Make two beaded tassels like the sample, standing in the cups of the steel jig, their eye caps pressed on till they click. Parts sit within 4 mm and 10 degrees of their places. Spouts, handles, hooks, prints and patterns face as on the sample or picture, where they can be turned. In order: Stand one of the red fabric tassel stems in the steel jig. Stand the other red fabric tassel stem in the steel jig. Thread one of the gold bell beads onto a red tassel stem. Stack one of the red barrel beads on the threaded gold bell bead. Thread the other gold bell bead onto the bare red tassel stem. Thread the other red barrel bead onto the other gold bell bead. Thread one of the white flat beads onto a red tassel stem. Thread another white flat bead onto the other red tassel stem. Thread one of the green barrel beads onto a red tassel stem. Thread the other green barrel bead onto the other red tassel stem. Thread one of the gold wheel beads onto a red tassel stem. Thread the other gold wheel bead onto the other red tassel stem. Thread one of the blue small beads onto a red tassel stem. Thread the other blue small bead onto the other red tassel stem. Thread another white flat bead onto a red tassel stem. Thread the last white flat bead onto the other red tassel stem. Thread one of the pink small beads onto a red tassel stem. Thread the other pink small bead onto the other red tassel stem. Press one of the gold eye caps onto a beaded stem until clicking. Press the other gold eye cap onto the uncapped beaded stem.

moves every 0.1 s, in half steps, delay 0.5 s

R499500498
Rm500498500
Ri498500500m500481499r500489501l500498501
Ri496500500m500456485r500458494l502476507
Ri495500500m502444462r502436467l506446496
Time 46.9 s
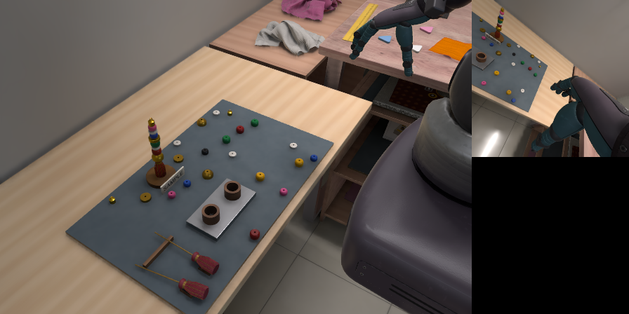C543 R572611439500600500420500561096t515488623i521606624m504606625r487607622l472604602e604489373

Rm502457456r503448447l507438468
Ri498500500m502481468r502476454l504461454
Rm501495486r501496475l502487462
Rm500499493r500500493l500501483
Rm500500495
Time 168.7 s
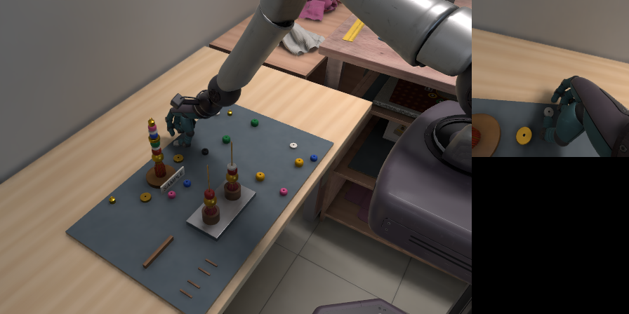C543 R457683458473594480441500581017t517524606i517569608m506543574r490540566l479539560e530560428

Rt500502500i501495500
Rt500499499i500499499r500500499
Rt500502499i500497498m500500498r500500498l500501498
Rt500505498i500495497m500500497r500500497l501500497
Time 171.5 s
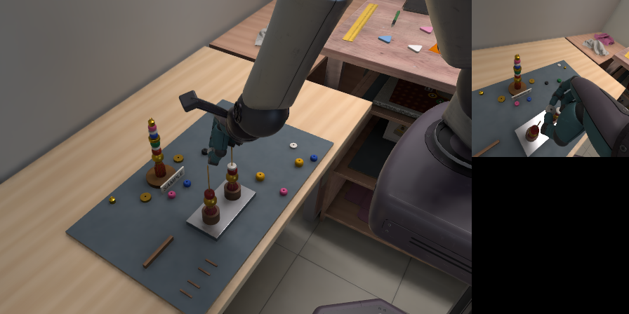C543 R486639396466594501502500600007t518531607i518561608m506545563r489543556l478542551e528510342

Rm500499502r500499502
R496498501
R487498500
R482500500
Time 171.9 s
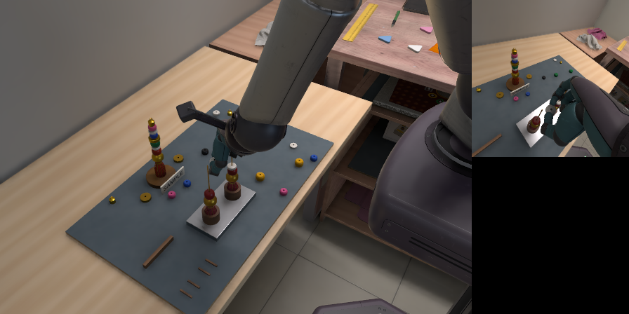C543 R487640393466594502506501600007t518531607i518561608m506545564r490543557l478542551e527511341

R482502500
R487506500
R494508500
R500510500
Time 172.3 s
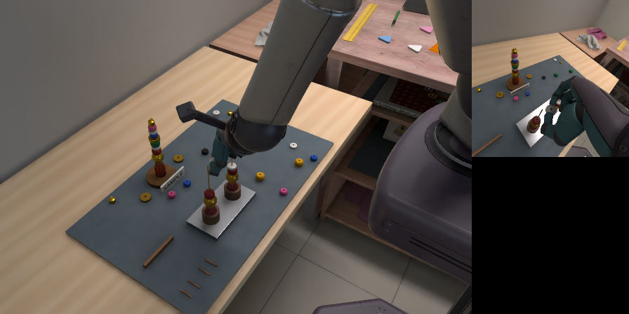C543 R486640393466594502506501600006t518531607i518561608m506544566r490541559l478541553e527511341

R503512500
R503524500
R503540500
R503554500e459554477
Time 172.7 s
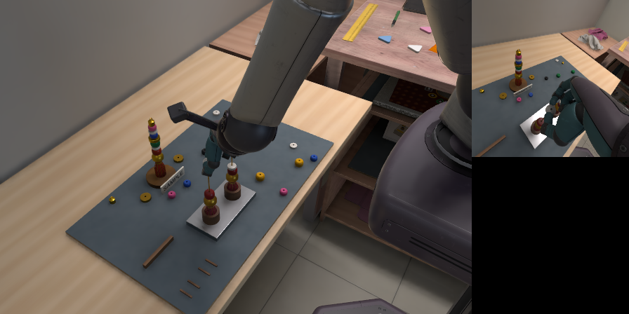C543 R483641393466594502506501600006t518531607i518561608m506544566r490541559l478541553e526512342

R503562500
R503564500
R503560500
R504550502
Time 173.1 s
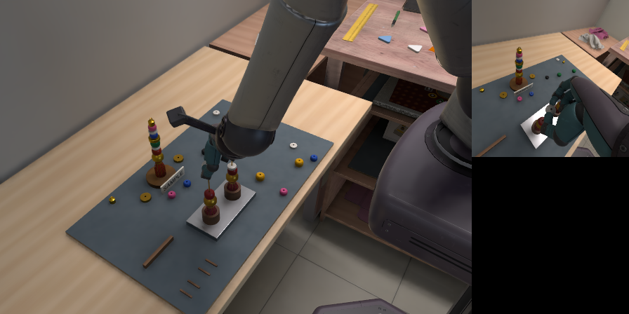C543 R483644393466594502506501600006t518531607i518561608m506544566r490541559l478541553e523516341

R504536502t500501499i500497499l500500501
R503522500i500499499
R503512500t500499500i500501500l500500499
Rt500497501i500503500l500500499
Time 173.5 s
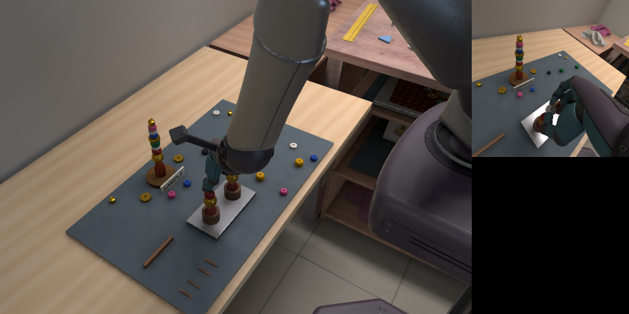C543 R483654393466594502506501600006t518531607i518561608m506544566r490541559l478541553e516525338

Rt500495501i500505500
Rt499493500i499508499m500500503r500500502l501499502
Rt499496499i499505499m500500505r500498503l501499504
Rm500500506r501498504l500500503
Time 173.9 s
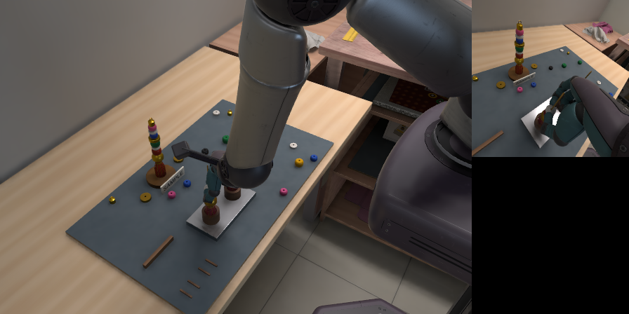C543 R483660393466594502506501600007t518531607i518562608m506544566r490541559l478541554e513530338

Rm500500505r500498503l500500503
Rr500500502
Rr500500502
R504500502m500500501l500500501
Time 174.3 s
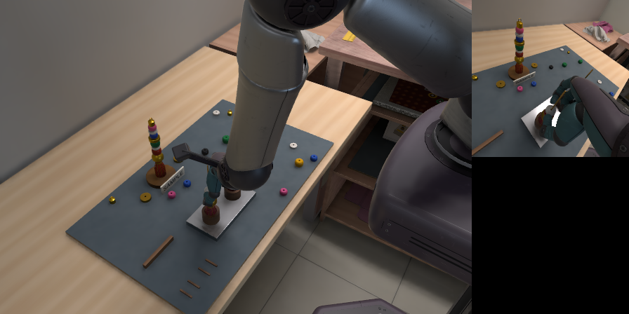C543 R483661393466594502506501600016t518525607i517568608m506544568r490541560l478540554e512530338

Rr500501502l500500501
hold
Rl501499502
Rl501499501
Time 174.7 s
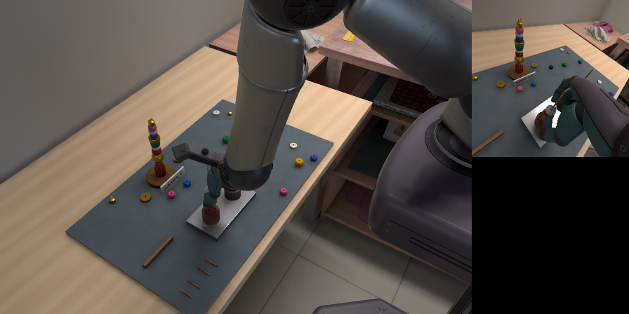C543 R483661393466594502506501600017t517524606i517569608m506544574r490539564l478540558e512530338

R503498500
hold
R507494499
R517482498
R527460498
R531424502
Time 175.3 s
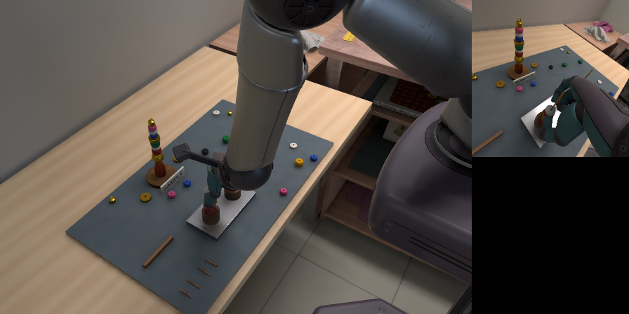C543 R483661393466594502506501600017t517524606i517569608m506544574r490540566l479539559e512530339

R530402519t500499500i500501500e565416502
R523400551
R517418583
R510448616i500501500
R506478632
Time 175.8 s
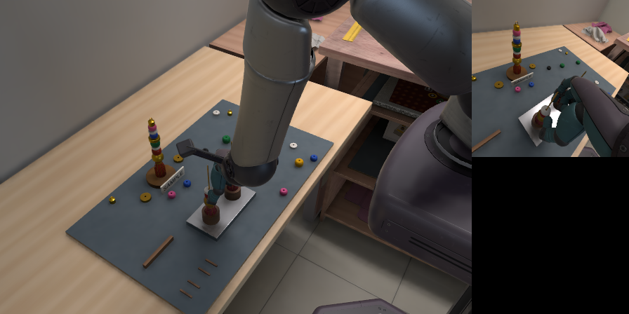C543 R486655393466594502506501600017t517524606i517569608m506544574r490540566l479539559e516524339

R505506641
R507526642
R507544639
R506558635
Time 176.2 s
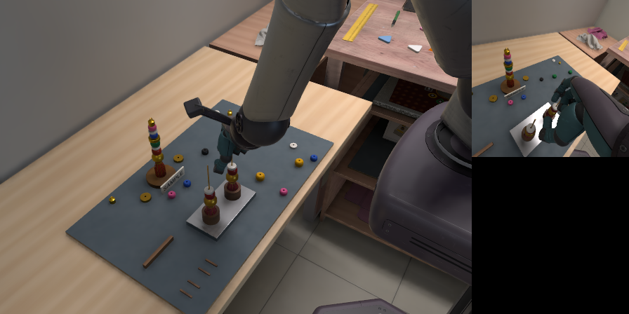C543 R489641404466594501506501600018t517524606i517570608m506544574r490540566l479539559e524513345

R506572627
R507582621
R508594610
R507604600
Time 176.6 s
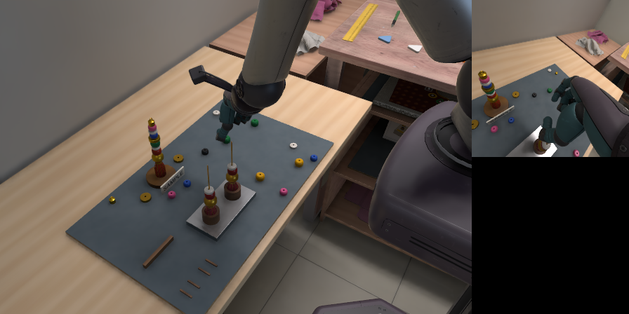C543 R489644428467594501506501600019t517523606i517571608m506544574r490540566l479539559e520515367

R507614581
R505614561
R504596536
R503568519
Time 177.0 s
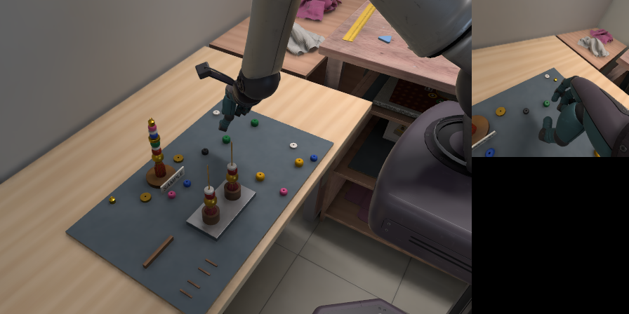C543 R489655446467594501506501600019t517523606i517571608m506544574r490540566l479539559e517523385

R502538506
hold
hold
hold
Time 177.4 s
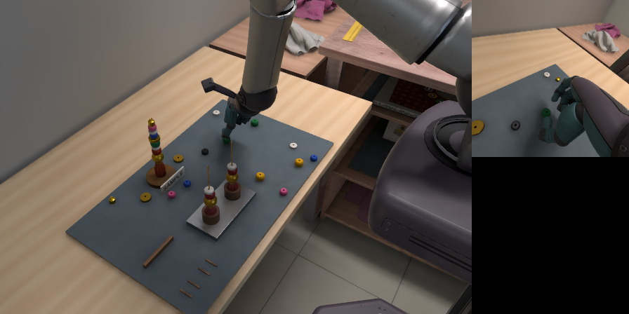C543 R490676460467594501506501600019t517523606i517571608m506544574r490540566l479539559e515544405

hold
hold
R501508502
R502520506t500501500
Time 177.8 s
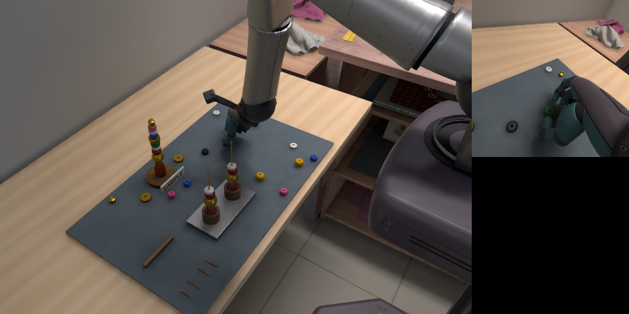C543 R490681461466594501506501600019t517523606i517571608m506544574r490540566l479539559e515549407

R502526506t500503499i500497499m500500499r500500499
R503526503t500505500i500495500m499500500r499500500
R503518500m500500501r500500501
R502510499i500496501m500500501r500500501
Ri500495500
R503502500t500501500i500495500
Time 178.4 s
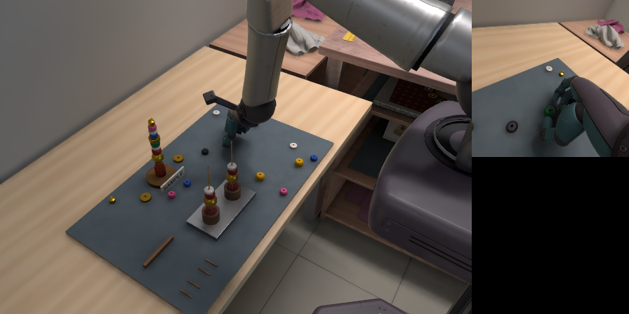C543 R490683461466594502506501600018t517524606i517571608m506544574r490540566l479539559e514551408

Rt501502500i501495500
R503500500t500500499i500499499m500500499r500500499
Rt500502498i500497498m500500498r500500498l500500499
Rt500505498i501495497m500500497r500500497l500500497
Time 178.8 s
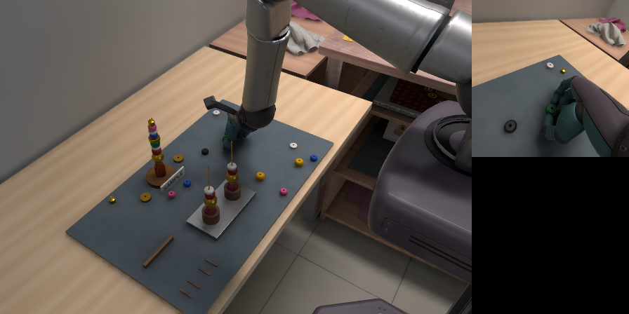C543 R490685461466594502506501600012t517528606i517566608m506543575r490540567l479539559e514554408

Rm500500497r500500497l501500497
R502496499t500506499i501494498m500500497r500500497
R503484497i501493498m500500497r500500497l501501498
R505464493m500500497r500500497l500500498
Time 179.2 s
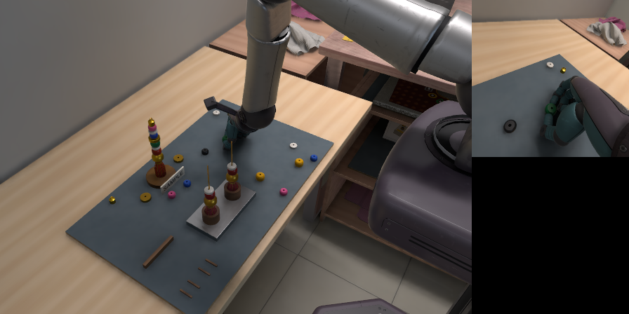C543 R490686462466594501506501600010t517528606i518563608m506543574r490540566l479539559e514554408

R510434481i501493497m500500497r500500497l500500498
R515408466t501505497m500500497r500500497l500500498
R522394446
R528390431m500500497r500501497l500501498
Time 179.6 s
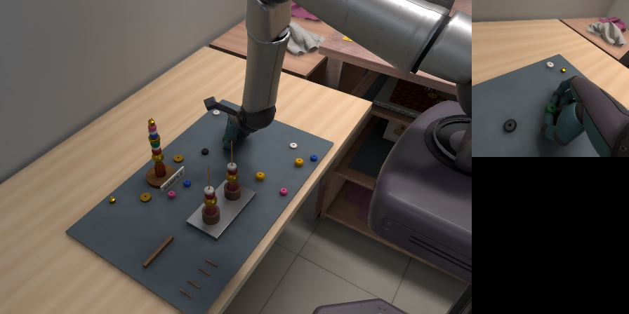C543 R490686461466594501506501600008t517530606i518562608m506544570r490540563l479539556e514554408

R529394420
R529398411
R528404404t500505498m500501498r500501499l500501499
R526408398e527412397
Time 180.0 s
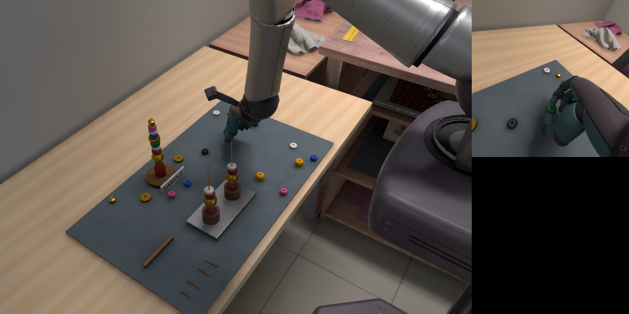C543 R492673457466594502506501600008t518530606i518562608m506544566r490540559l479540553e516541404

R522414394e530418387
R518422389r499502499l500501499e533426382
R511436385e533440382
R504452385e530456387
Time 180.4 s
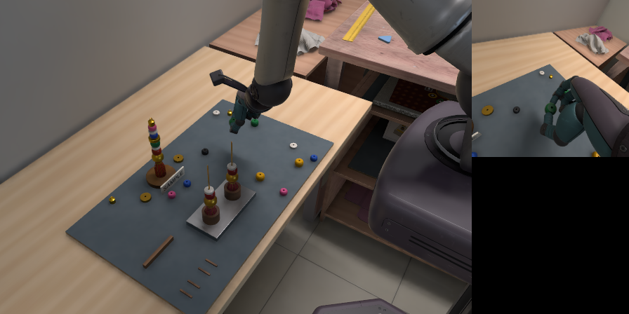C543 R496655443466594502506500600008t518530606i518562608m506544564r490541557l478541552e521523392

R500476405
R497496432
R497504463
hold
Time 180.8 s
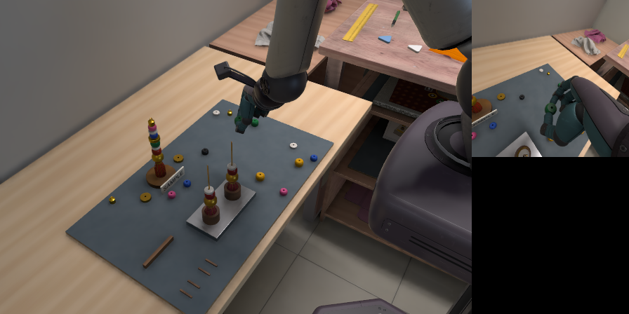C543 R499642425466594502506500600008t518530606i518562608m506545563r490543556l478542551e526510373

hold
hold
hold
R494500500
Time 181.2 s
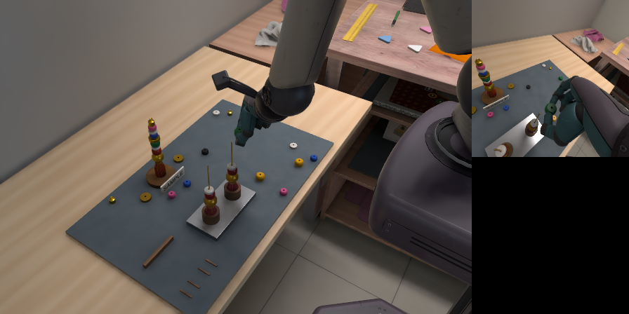C543 R499640411466594502506500600008t518530606i518562608m506545563r490543556l478542551e528508361

R484500500
R480502501
R483504502
R491506502
R497508503
R500510500
